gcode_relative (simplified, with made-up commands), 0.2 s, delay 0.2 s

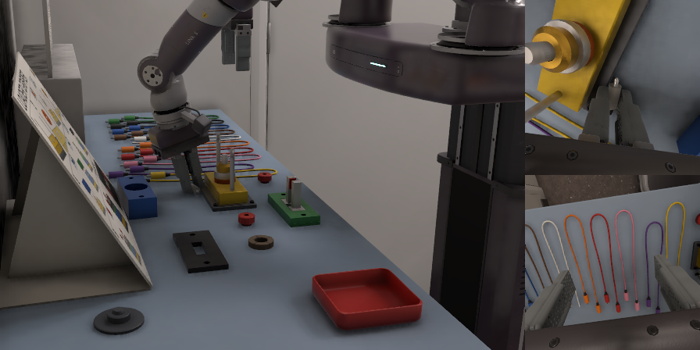R 234 -413 1059, 0 0 -100, 0 100 0, 94. L 389 -186 868, -25 -4 -97, 95 19 -25, 13. Base. Camera 671 1015 1264, -32 -90 -29, -94 33 1

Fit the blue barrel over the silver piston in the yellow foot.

T2 G91 G1 X6.5 Y1.4 Z1.5 A-0.2 B-0.6 C-2.5 S12.5
